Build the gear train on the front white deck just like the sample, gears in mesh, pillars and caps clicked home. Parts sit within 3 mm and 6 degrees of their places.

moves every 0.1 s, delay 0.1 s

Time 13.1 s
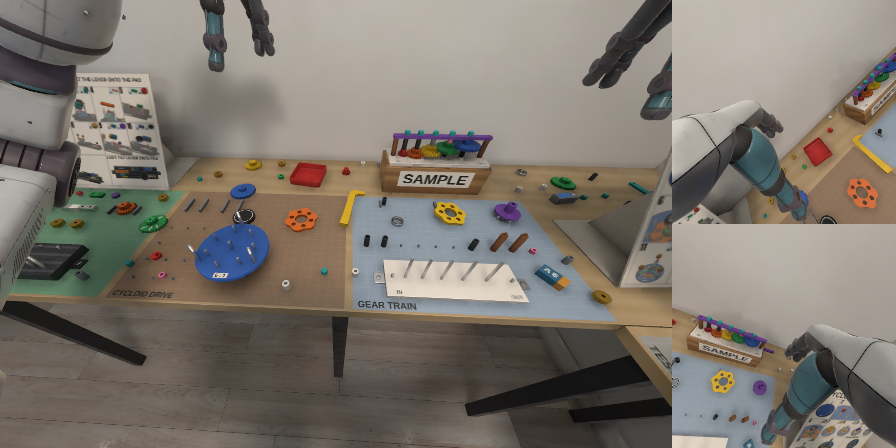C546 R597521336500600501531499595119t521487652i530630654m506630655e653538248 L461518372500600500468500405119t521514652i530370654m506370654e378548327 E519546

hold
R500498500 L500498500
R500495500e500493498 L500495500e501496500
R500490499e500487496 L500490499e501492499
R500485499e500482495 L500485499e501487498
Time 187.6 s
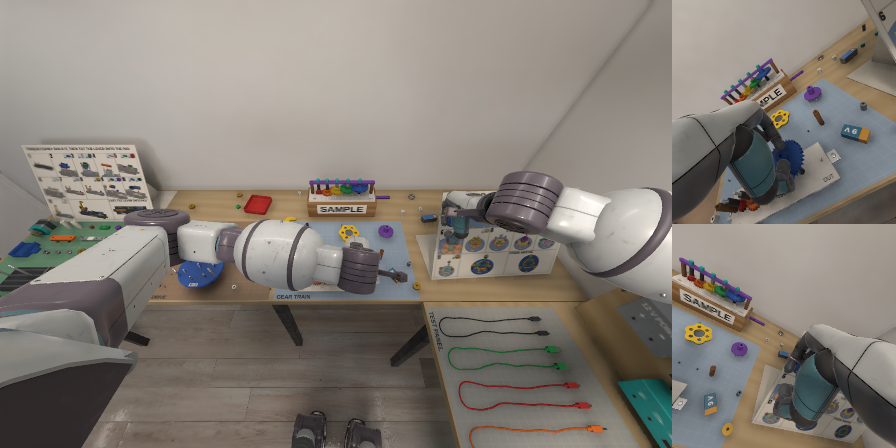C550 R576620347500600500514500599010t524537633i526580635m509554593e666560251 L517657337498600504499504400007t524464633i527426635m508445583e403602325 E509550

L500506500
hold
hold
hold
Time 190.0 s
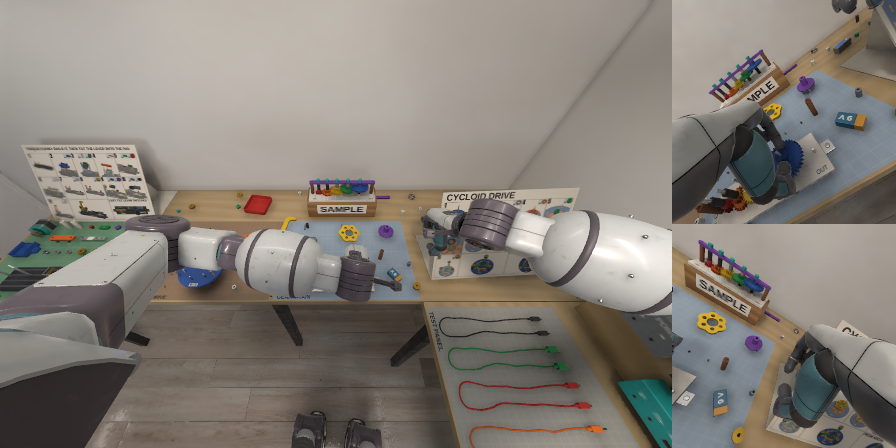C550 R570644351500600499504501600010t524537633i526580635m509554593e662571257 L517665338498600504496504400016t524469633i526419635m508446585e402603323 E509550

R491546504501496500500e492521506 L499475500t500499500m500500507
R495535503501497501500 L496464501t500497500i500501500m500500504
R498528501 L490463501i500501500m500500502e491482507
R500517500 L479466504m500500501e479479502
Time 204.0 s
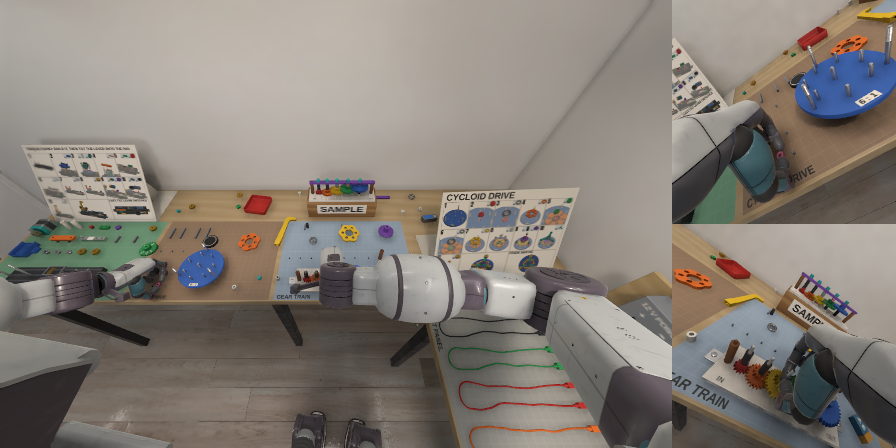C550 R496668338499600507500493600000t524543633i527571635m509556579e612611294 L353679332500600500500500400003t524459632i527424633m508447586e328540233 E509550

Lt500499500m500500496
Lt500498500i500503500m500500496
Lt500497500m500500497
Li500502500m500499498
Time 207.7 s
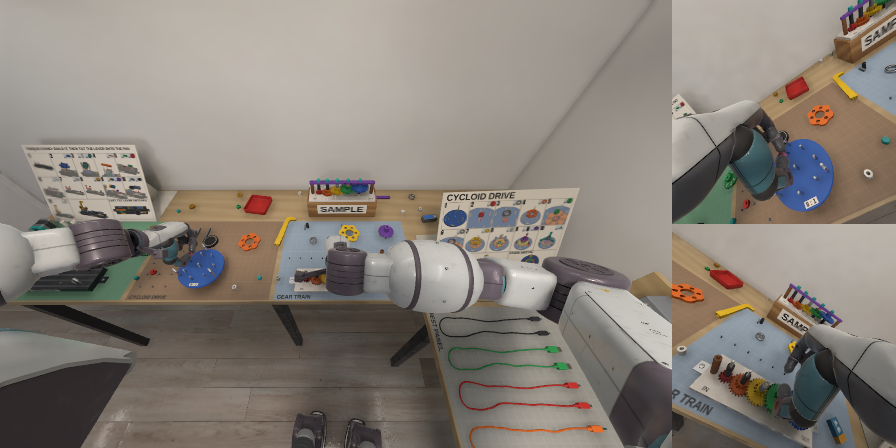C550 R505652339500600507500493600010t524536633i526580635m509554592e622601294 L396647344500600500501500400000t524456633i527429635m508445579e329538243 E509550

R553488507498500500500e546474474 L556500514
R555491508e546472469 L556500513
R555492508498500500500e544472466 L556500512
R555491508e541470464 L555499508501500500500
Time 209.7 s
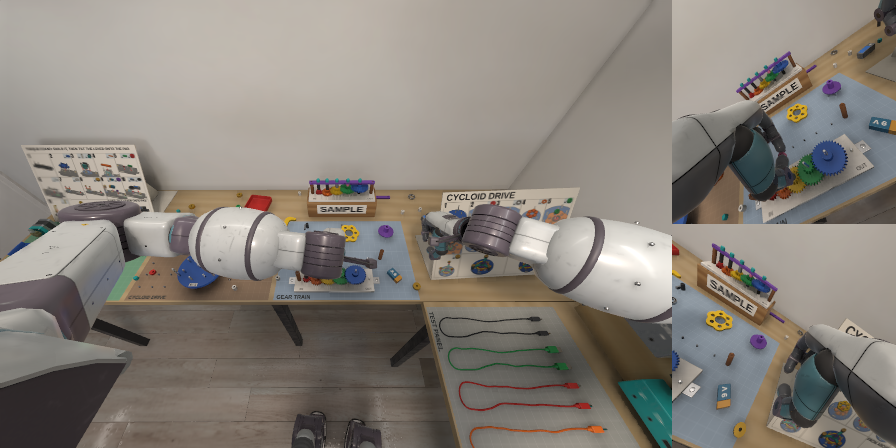C550 R571640348500600501500499600010t524536633i526579635m509555592e663569253 L503650337500600500500500400000t524456633i527429635m508445579e388593322 E509550

L505517499e504508498
L501511499e500504497
L500507499e499502498
hold
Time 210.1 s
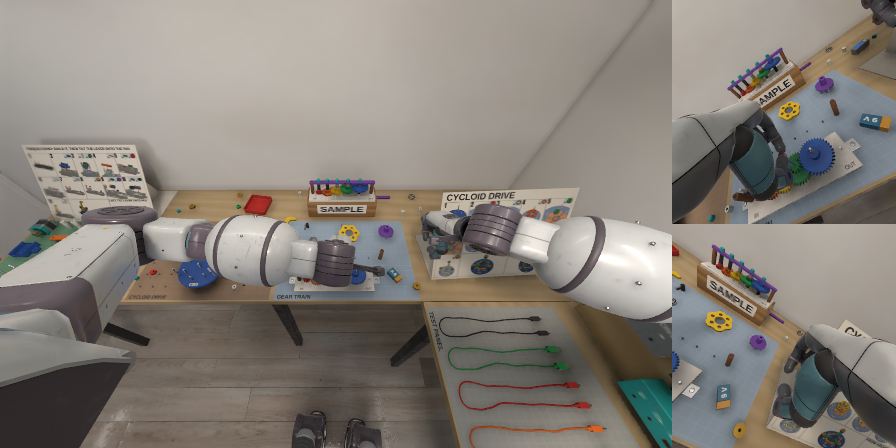C550 R571640349500600501500499600010t524536633i526579635m509555592e664569253 L505656337500600500500500400000t524456633i527429635m508445579e390596321 E509550

hold
hold
L499502500
L499505499500500499500
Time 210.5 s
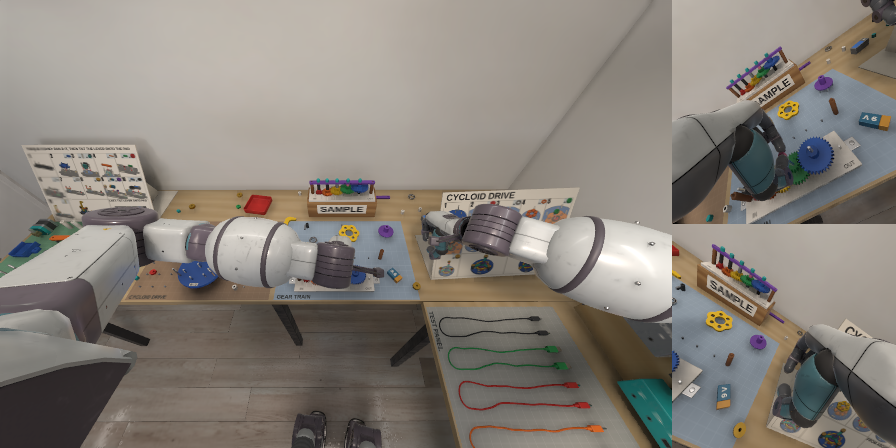C550 R571640348500600501500499600010t524536633i526579635m509555592e664569253 L505657337500600500500500400000t524456633i527429635m508445579e390596321 E509550

L499508499
L500508499
L500507500
L500506500
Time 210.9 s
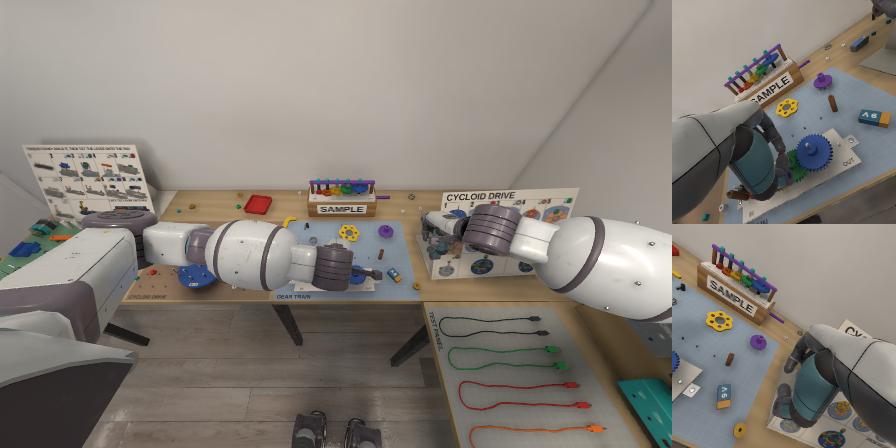C550 R571640348500600501500499600010t524536633i526579635m509555592e664569253 L505660337501600500500500400000t524456633i527429635m508445579e389597320 E509550

hold
hold
hold
L500504500
L500508500
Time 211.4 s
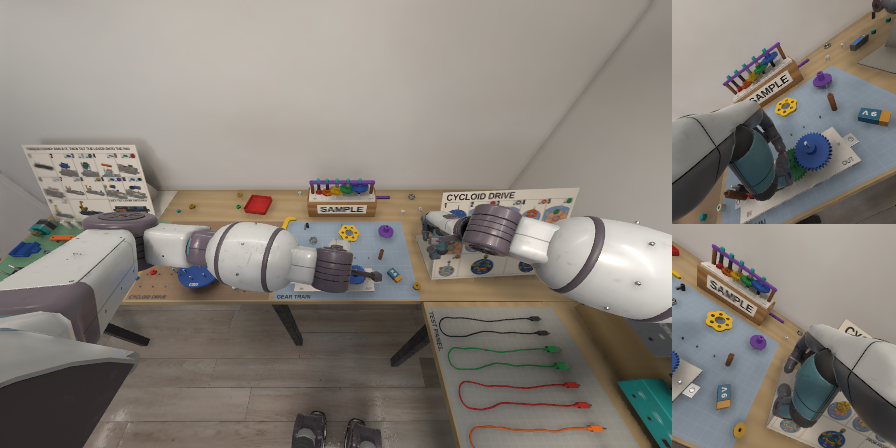C550 R571640348500600501500499600010t524536633i526579635m509555592e664569253 L505661337501600500500500400000t524456633i527429635m508445579e389598320 E509550

L500512500
L500511501
L500509500
R500500500 L500505500e501500502
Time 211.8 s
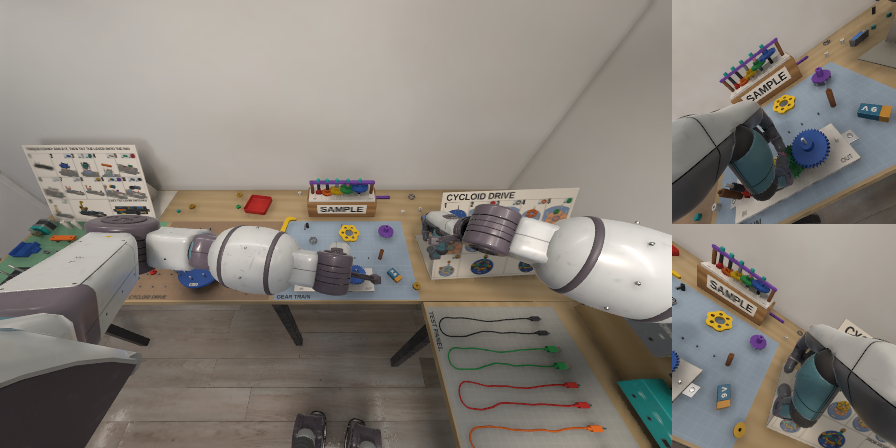C550 R571640348500600500500500600010t524536633i526579635m509555592e664569253 L505665337501600500500500400000t524456633i527429635m508445579e389600319 E509550

L500503500e501499502
hold
hold
hold
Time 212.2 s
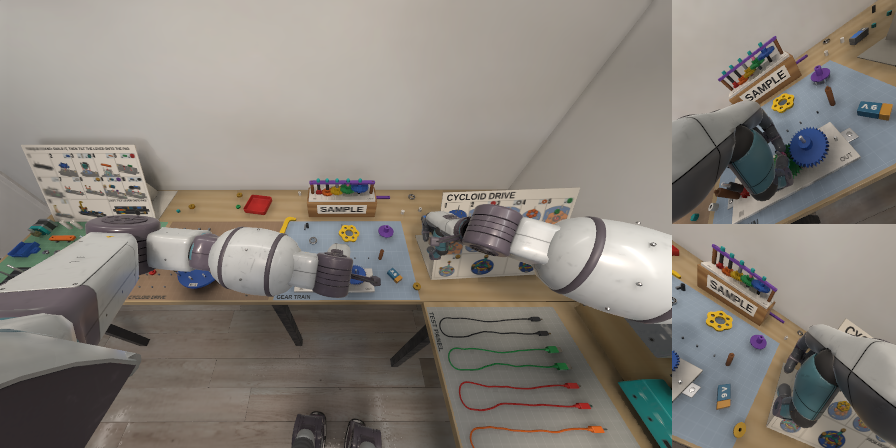C550 R571640348500600501500499600010t524536633i526579635m509555592e664569253 L505666337501600500500500400000t524456633i527429635m508445579e389599319 E509550

R498501501 Lt500495499i501505498
R496502502 L500500500t500499499i500502499
R489505504 Lt500501500i500499500
R482507507
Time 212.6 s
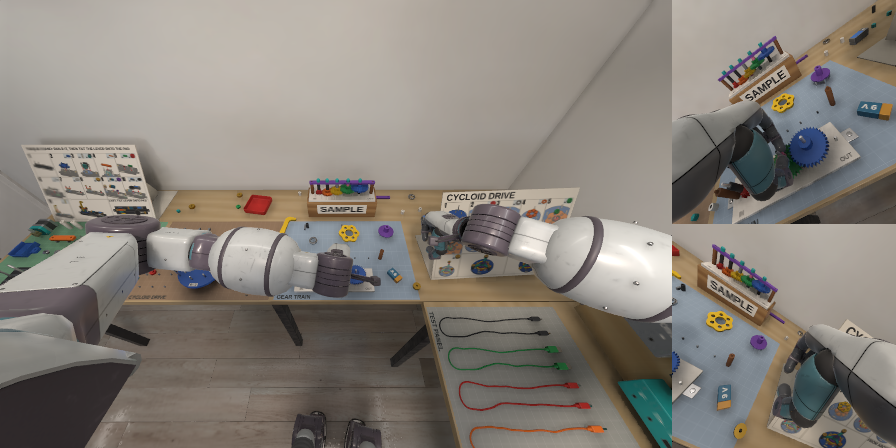C550 R570641349500600500500500600010t524536633i526579635m509555592e663570255 L505666337501600500500500400000t524457633i527429635m508445579e389599319 E509550

R473511512 Lt500501500i500499500
R467514515e480517535 Lt500501500i500499500
R462517516 L500498501t500503500i499497500
R461517516 L500494501t500507501i499492500m500501504
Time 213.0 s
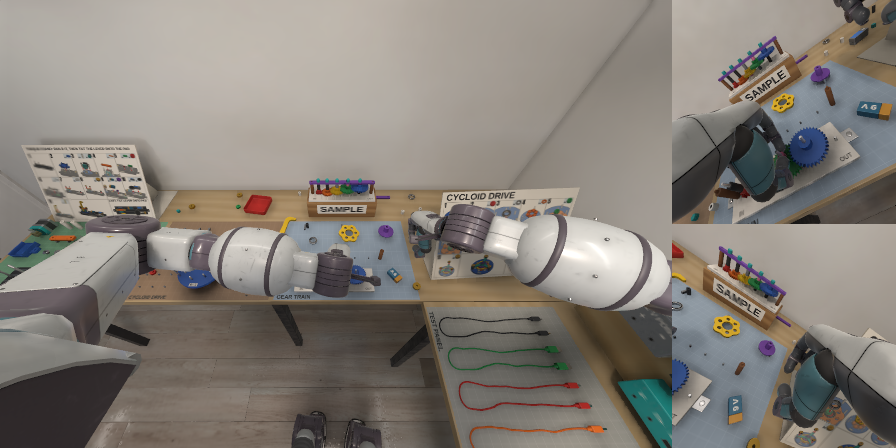C550 R558646353500600500500500600010t524536633i526579635m509555592e655577268 L505666337501600500500500400002t524458633i527427635m508445579e389599319 E509550

R465519514499499500500 L499486500t500506500i499494500m500501508
R471520512 L496479500t500503500m500502509
R480519508500500500500e484513516 L490472501m500500508e489483502
R488516504 L481471503t500499500m500500506e481478499
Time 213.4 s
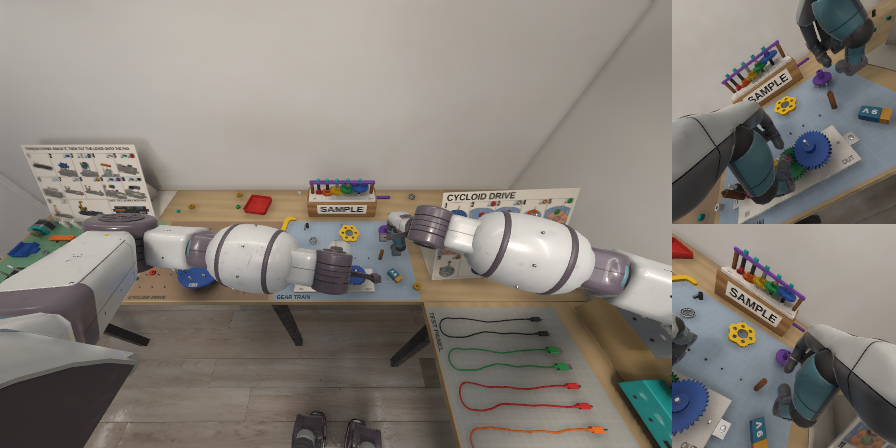C550 R545653359500600499499501600010t524536633i526579635m509555592e646585278 L504659337501600500499500400010t524464633i526420635m508447588e387596319 E509550

R495510502 L469474504m500499504e469475491
R498506500 L458482505e458475481
R499502499 L450487507e451472473
L446490508e449469467
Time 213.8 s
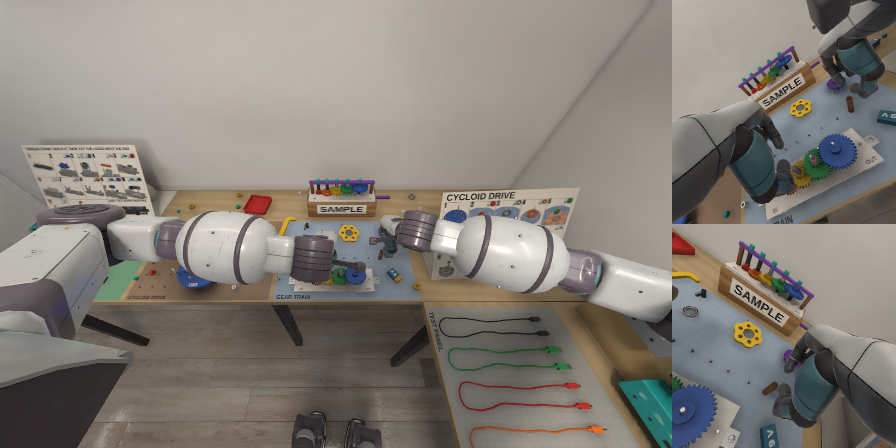C550 R542657360500600499500501600010t524536633i526579635m509555592e644587279 L490650339501600500499500400010t524463633i526420635m509446592e371585313 E509550

L444492508e451468461
L444492508500499500500e452467458
L445491508e456466456
L445493507e460466454
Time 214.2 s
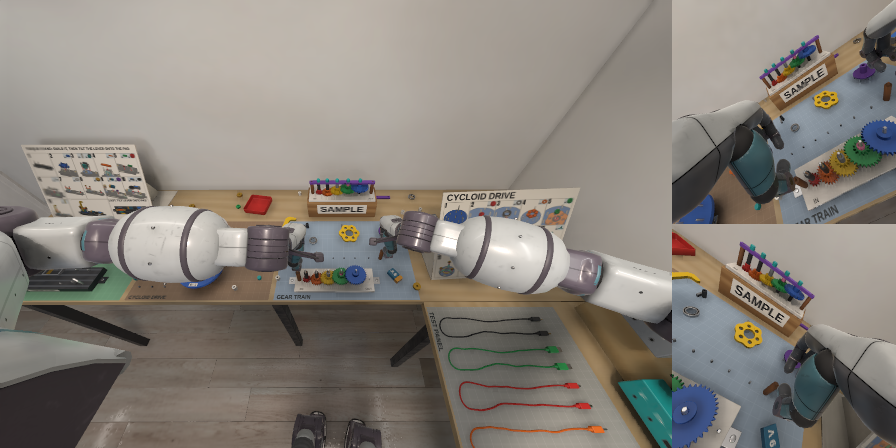C550 R543657360500600500499500600010t524536633i526579635m509555592e645587279 L468646342501600500500500400010t524463633i526420635m509446593e352572296 E509550

L445492508e463466452
L445491509e467466451
R500501500 L446493508e473468453
L450492508
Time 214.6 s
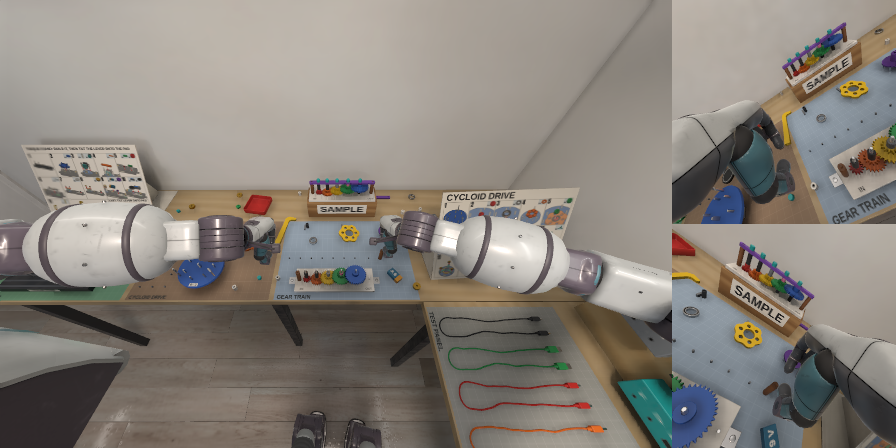C550 R543657360500600499499501600010t524536633i526579635m509555592e645587279 L446643345501600500500500400010t524463633i526420635m509446593e338558277 E509550

L459494505
L469495504
L481498503
L490499502
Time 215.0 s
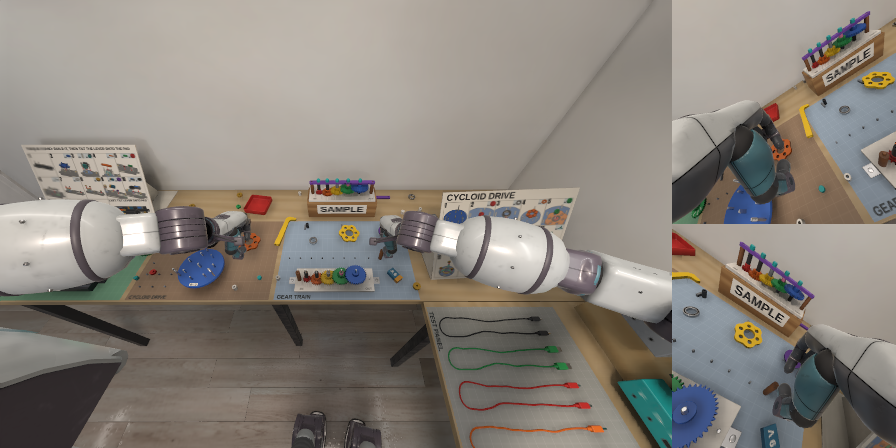C550 R543657360500600499499501600010t524536633i526579635m509555592e645587279 L430641347501600500500500400010t524463633i526420635m509446593e333551265 E509550

L497500501
hold
hold
hold
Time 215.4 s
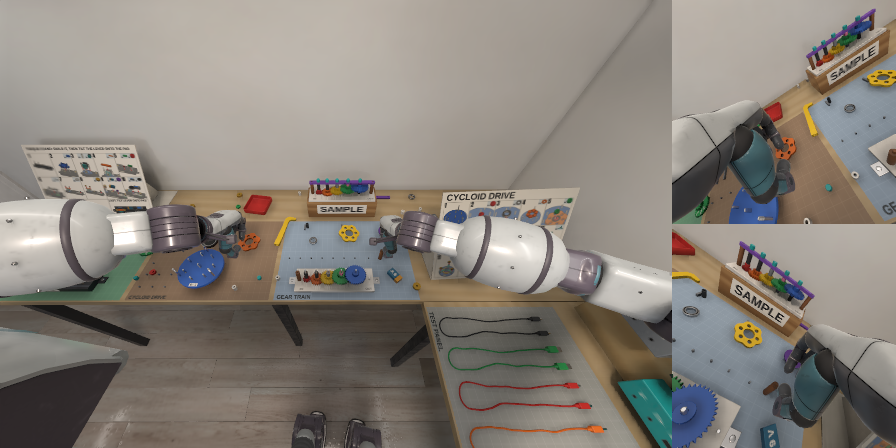C550 R543657360500600499499501600010t524536633i526579635m509555592e645587279 L428641348501600500500500400010t524463633i526420635m509446593e333550264 E509550

R500502500
R500505501
R500513502
R500520502501500500500
R500526501
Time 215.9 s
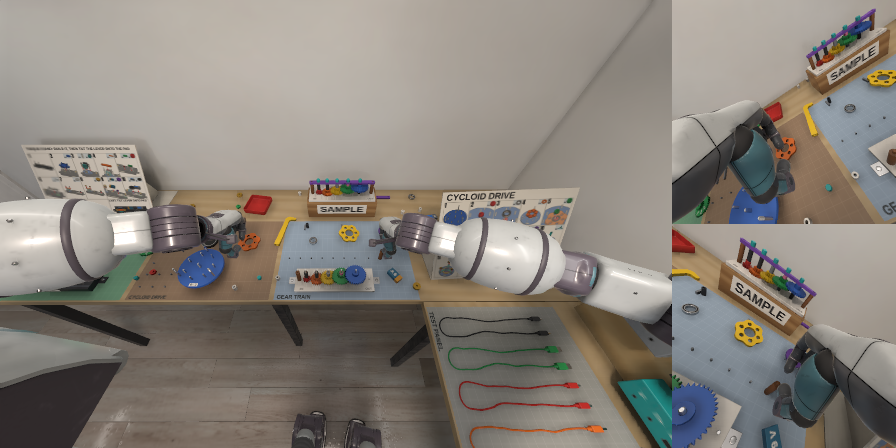C550 R543662360500600500499500600010t524536633i526579635m509555592e644589279 L429641348501600500500500400010t524463633i526420635m509446593e333550264 E509550

R499526500
R500522500e496508499
R500516500e497504500
R501508501
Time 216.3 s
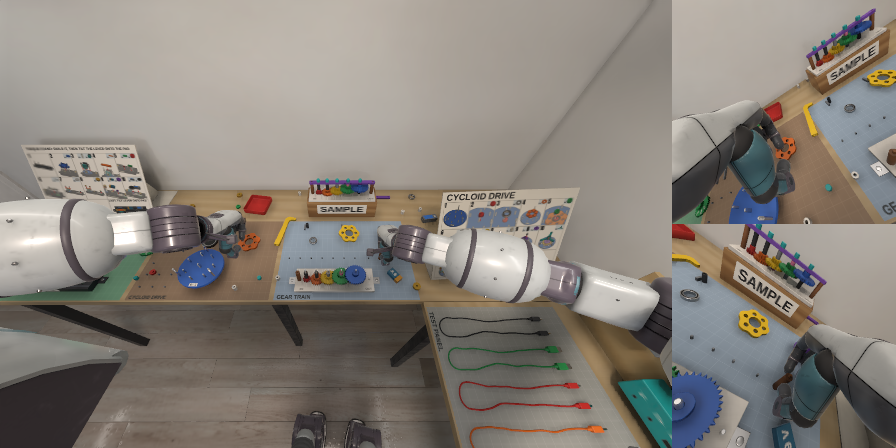C550 R542671361500600500500500600010t524536633i526579635m509555592e642593278 L429641348501600500500500400010t524463633i526420635m509446593e333550264 E509550

R500505500
hold
hold
hold
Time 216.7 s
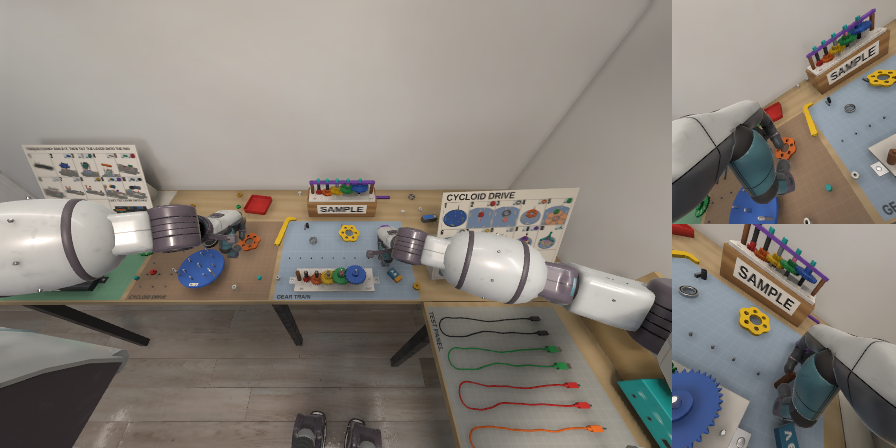C550 R542672361500600500500500600010t524536633i526579635m509555592e642593278 L429641348501600500500500400010t524463633i526420635m509446593e333550264 E509550

Rt500501500i500499500
Rt500504500i501495500
hold
Rt500504500i501495500
Ri500495500
Rt500502500i500495500
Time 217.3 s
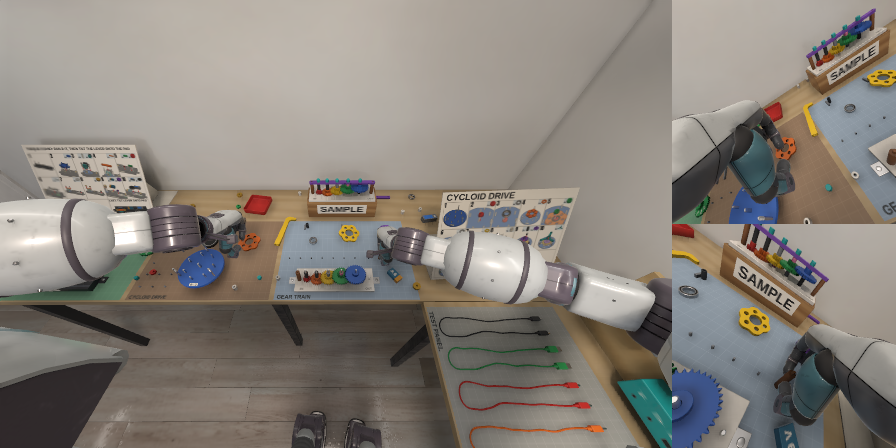C550 R542672361500600500500500600003t524540633i527574635m509555592e642593278 L429641348501600500500500400010t524463633i526420635m509446593e333550264 E509550

Rt500498500i499500500
Rt500501499i500499499m500500499
Rt500504498i500498498m500499496
Ri501497498
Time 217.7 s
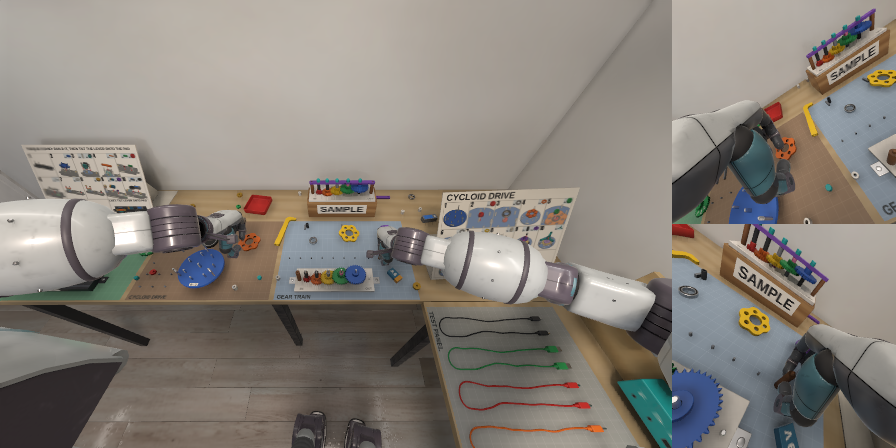C550 R542672361500600500500500600003t524540633i527572635m509555592e642593278 L429641348501600500500500400010t524463633i526420635m509446593e333550264 E509550

Rt501505498i501495498m500500496
Rm500500496
Rm500500496
Rt500504499m500500496
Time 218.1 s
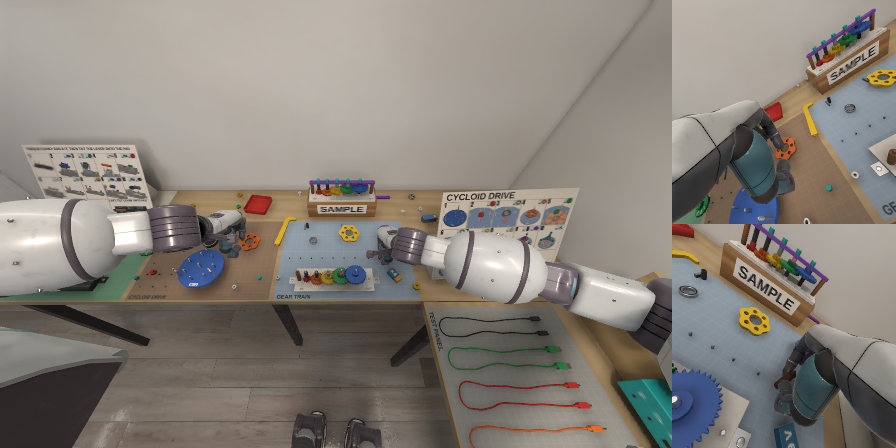C550 R542672361500600500500500600001t525542632i527571635m509554586e642593278 L429641348501600500500500400010t524463633i526420635m509446593e333550264 E509550

Rm500500496
Rm500500496
R500499500
R500495500m500501497
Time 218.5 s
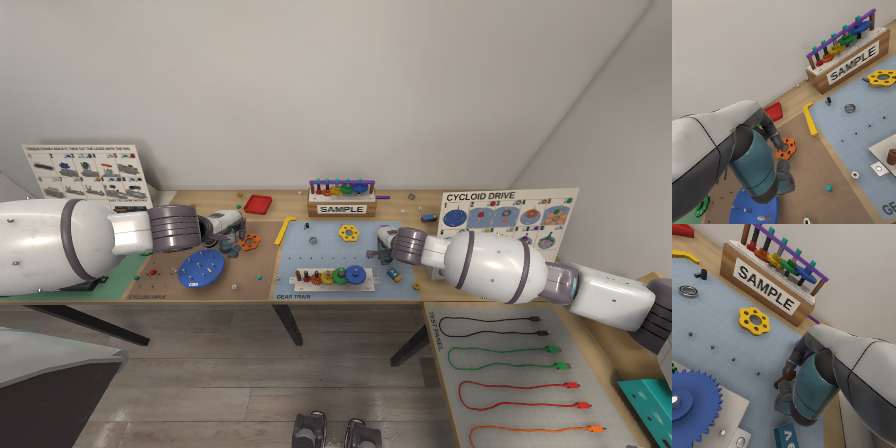C550 R542672361500600500500500600001t524542633i527571635m509554581e642593278 L429641348501600500500500400010t524463633i526420635m509446593e333550264 E509550

R500488500
R500473500
R500461501e507483505
R500460501e506481506
